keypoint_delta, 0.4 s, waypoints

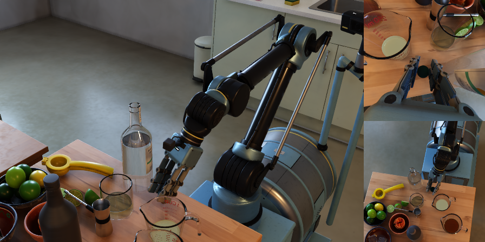R -39 760 843, -45 84 -31, -56 0 83, 31. Camera 816, 1 54 84, 100 -2 0

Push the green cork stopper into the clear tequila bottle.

R497340504491500511506500489
